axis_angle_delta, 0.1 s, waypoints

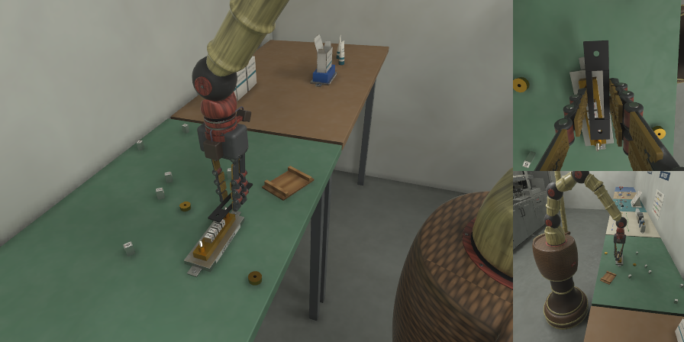R 555 173 90, 0 -1 -100, -96 -29 0, 29. Base. Camera 5 574 618, 62 -54 -57, -69 -72 -7

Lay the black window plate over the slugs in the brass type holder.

position: -0.6 5.2 -0.8; rotation: 0.17 0.12 0.98 4.6; gripper: 2.4
base: 0.0 -0.1 0.0
